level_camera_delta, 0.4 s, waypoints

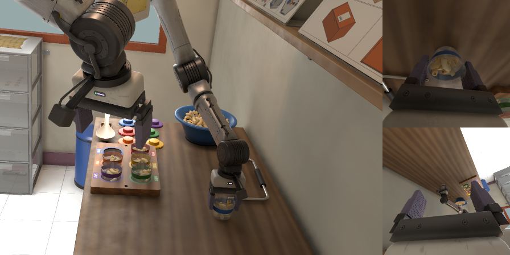R -87 302 677, 9 95 30, -95 0 31, 94. L 193 734 1182, 0 100 0, -99 0 -12, 68. Base. Camera 775, 5 39 92, 99 -13 0

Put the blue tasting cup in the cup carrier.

R500500500 L491433507500500500498 B500500500
